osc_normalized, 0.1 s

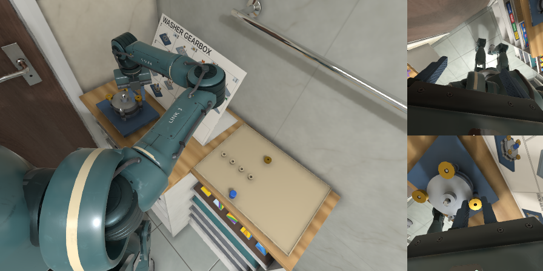R 517 -161 88, 1 0 -100, 32 -95 0, 26. L 240 243 454, 0 0 -100, 0 -100 0, 110. Base. Camera -56 -344 679, 57 -7 -82, -2 -100 8

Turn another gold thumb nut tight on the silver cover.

[0.000, 0.000, 0.000, 0.000, 0.000, 0.000, 0.76, 0.000, 0.000, 0.000, 0.000, 0.000, 0.000, -1.00, 0.000, 0.000, 0.000]
